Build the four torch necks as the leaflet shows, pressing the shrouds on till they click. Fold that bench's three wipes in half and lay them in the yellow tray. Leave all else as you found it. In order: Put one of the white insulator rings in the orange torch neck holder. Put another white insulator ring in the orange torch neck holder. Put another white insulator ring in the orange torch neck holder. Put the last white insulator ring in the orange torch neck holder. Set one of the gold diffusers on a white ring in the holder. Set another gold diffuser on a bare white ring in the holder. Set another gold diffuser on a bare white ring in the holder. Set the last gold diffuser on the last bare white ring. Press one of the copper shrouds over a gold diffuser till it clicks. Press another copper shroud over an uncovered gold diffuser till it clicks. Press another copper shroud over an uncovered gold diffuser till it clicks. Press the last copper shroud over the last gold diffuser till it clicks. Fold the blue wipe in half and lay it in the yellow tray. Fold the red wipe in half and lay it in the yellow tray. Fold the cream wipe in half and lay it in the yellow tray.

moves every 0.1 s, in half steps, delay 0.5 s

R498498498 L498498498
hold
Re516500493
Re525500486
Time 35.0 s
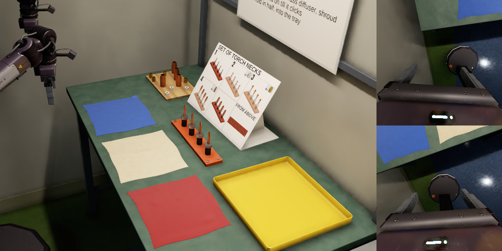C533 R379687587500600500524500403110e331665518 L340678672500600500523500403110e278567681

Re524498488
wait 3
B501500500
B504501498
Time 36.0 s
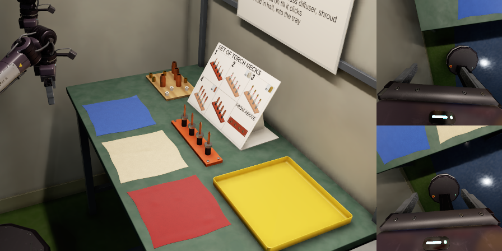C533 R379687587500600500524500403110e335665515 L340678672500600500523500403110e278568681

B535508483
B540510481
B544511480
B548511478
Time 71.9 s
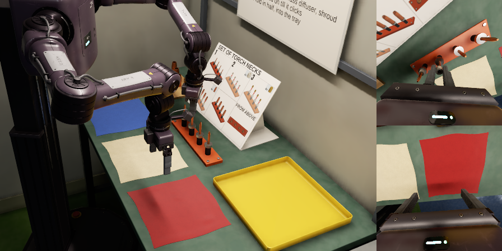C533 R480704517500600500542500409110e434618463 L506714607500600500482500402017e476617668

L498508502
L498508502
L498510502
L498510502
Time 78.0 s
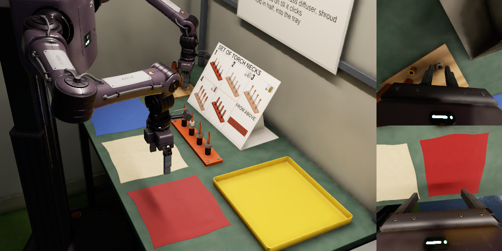C533 R480704517500600500542500409110e434618463 L500733701500600500482500402028e441617707

L498504498
L498502500
hold
hold
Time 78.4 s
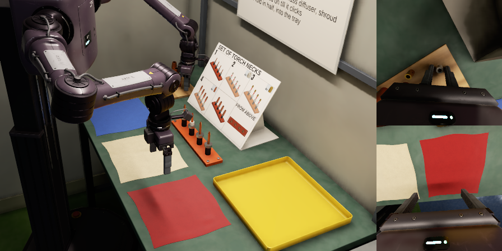C533 R480704517500600500542500409110e434618463 L500737702500600500482500402028e443619705

L496502497500500500497
L494504497
hold
L494504497500502500497
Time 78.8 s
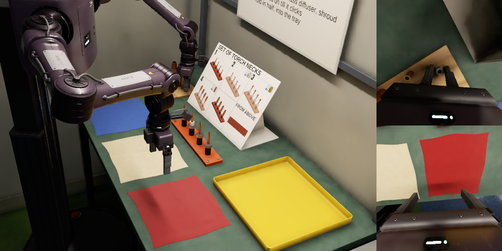C533 R480704517500600500542500409110e434618463 L500738701500600500482500402028e443619705

hold
L496504499500500500497
hold
L496504499498500500497
hold
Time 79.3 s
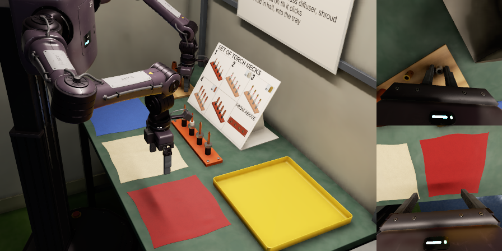C533 R480704517500600500542500409110e434618463 L500738701500600500483500402025e443619705

L498504500500500500497
hold
hold
hold
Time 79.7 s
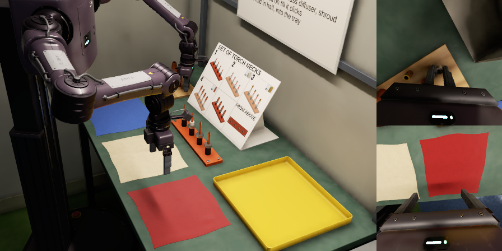C533 R480704517500600500542500409110e434618463 L500738701500600500482500402019e443619705

L498494500
L498480500
L498456500
L498434500
